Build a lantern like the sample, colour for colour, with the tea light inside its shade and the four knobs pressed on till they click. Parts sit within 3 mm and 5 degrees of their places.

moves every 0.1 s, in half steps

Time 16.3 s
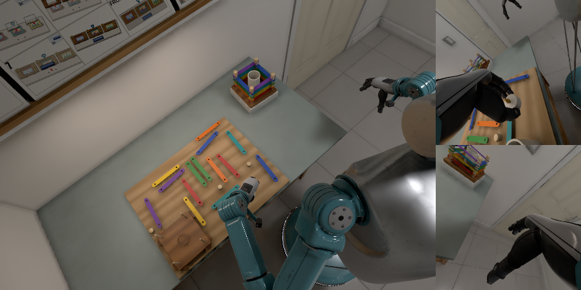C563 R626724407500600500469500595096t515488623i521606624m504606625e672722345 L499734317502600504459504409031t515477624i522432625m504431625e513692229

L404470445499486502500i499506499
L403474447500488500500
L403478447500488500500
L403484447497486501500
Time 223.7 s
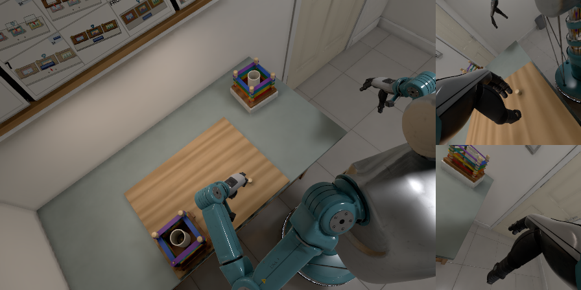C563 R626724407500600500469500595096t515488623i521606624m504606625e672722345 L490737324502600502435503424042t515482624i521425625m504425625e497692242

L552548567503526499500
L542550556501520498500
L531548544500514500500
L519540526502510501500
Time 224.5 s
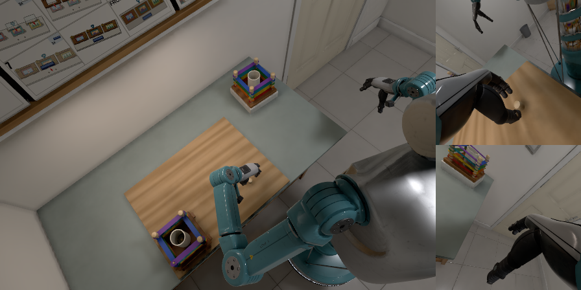C563 R626724407500600500469500595096t515488623i521606624m504606625e672722345 L501751338503600502422503438042t515482624i521425625m504425625e492698256

hold
L500500500
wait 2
L499512502t500495500i500505500m500505500
L499522502t500489500i500511500m500510500
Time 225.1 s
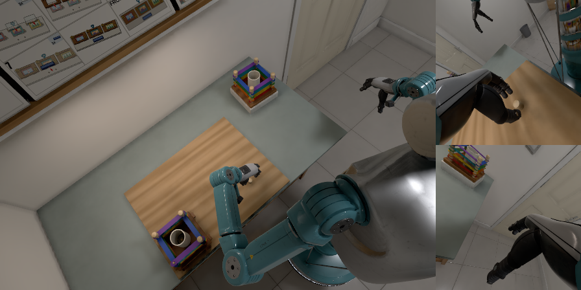C563 R626724407500600500469500595096t515488623i521606624m504606625e672722345 L501753338503600502422503438037t515479624i521428625m504428625e492698256

L500528500503500499500t500488500i500512500m500511500
L500528500t500490500i500510500m500510500
L500520500t500498500i500502500m500501500
L500512500i500501500m500501500
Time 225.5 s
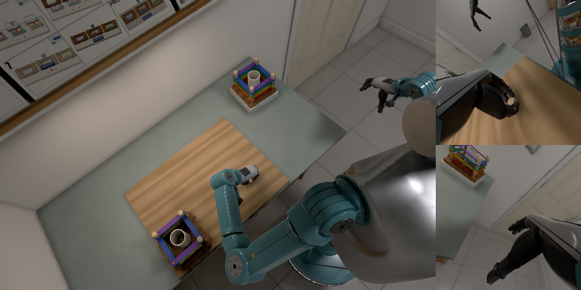C563 R626724407500600500469500595096t515488623i521606624m504606625e672722345 L501758338503600503422504438019t515470624i521437626m504437625e493700256

Li500502500
Lt501497499i499504499m500502500
hold
L500500500t501496499
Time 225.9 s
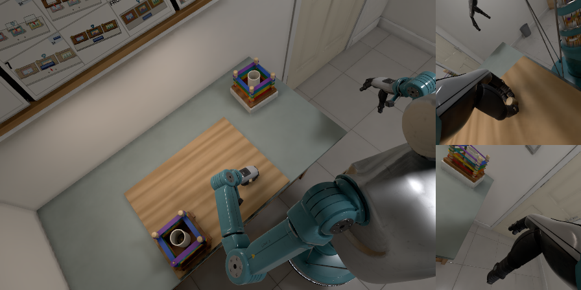C563 R626724407500600500469500595096t515488623i521606624m504606625e672722345 L501758338503600503422504438017t515470624i521438625m504438625e494701256

hold
Lt500497500
L498498499
L496488495500498500500
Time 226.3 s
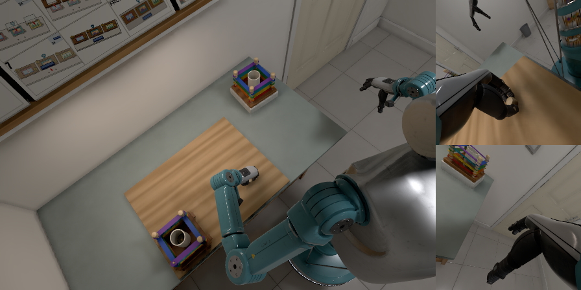C563 R626724407500600500469500595096t515488623i521606624m504606625e672722345 L501758338503600503422504437017t515470624i521438625m504438625e494701256

L489476488499494502500
L473464471499486502500t500496499i500504499m500501500
L457458453500480500500
L446452439500474500500
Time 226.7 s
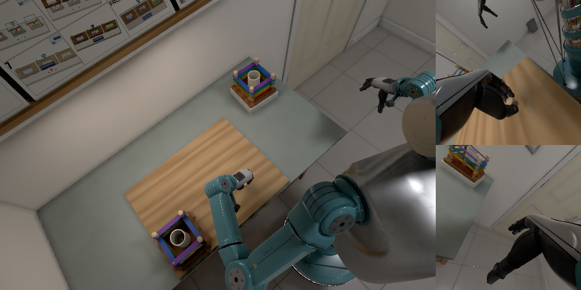C563 R626724407500600500469500595096t515488623i521606624m504606625e672722345 L494750331502600503430504429016t514470624i521439625m504439625e494695249

L439450432498470499500
L437450428498470499500
L435450427500470500500
L433452426500468500500
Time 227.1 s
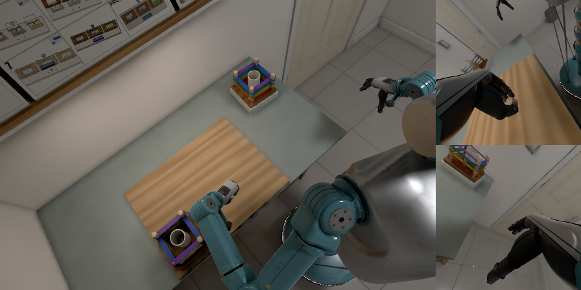C563 R626724407500600500469500595096t515488623i521606624m504606625e672722345 L480739315502600504448505415016t514470624i521439625m504439625e501690236

L433454426498468499500
L432456425497468501500
L432458425497468501500
L432460425498468499500
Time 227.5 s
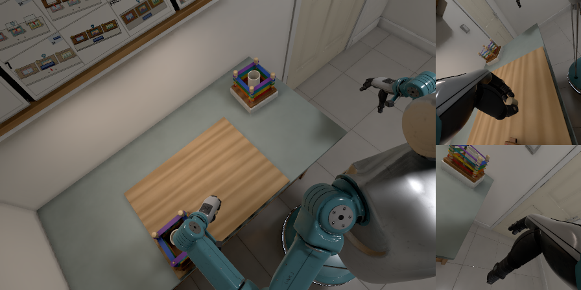C563 R626724407500600500469500595096t515488623i521606624m504606625e672722345 L465729299501600504470504405016t514470624i521439625m504439625e507687229

L432460425500468500500
L431464422499466502500e511506498
L433466423497466501500e503508502
L430470424498466499500
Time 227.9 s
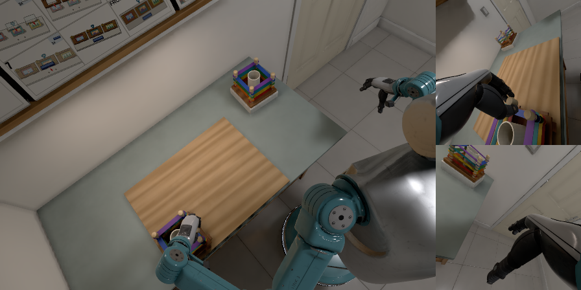C563 R626724407500600500469500595096t515488623i521606624m504606625e672722345 L451721282501600504495504400016t514470624i521439625m504439625e509686228

L428474423500466500500
L429480421499466502500
L431492422497466501500
L437510431497470501500
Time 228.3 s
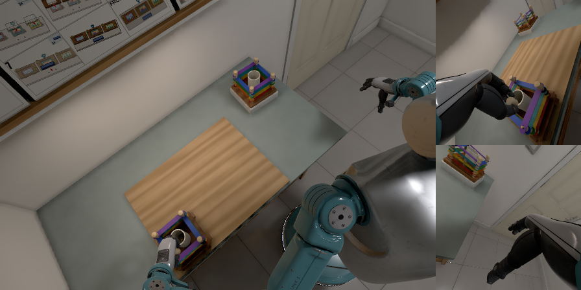C563 R626724407500600500469500595096t515488623i521606624m504606625e672722345 L436718266500600504520504402016t514470624i521439625m504439625e506683228

L449528446499478502500
L468536468499486502500
L485534486
L495520497497498501500
